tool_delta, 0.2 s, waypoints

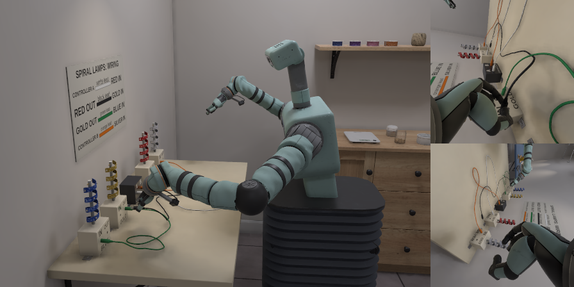R -33 415 1912, -64 72 28, -40 0 -92, 15, tips 14 20 91, 14 59 92, 5 36 62. L -257 582 1217, -59 80 -6, 9 0 -100, 3, tips 15 -28 90, 16 -48 91, 6 -38 53. Base. Camera 659, 0 28 96, 100 0 0

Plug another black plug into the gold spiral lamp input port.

R500499500500500499501t500500500i500500500m500500500 L488472522513500516497t501494497i501505497m500500500 B500501500
